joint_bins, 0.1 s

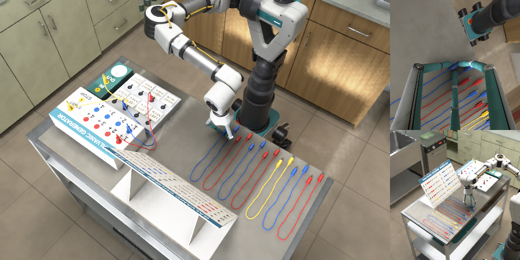R joints 103 11 -95 104 111 -86 -36, 445 102 27, -26 -2 -97, -58 81 13, 22, tips 0 -18 200, 15 9 199, -16 9 199. Torso joints 281. Base. Camera 1078 501 1157, -41 -36 -84, -67 74 1

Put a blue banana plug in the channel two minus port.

128 128 128 129 128 128 129 33 128 128 128 128 128 128 128 128 128 128 128 128 128
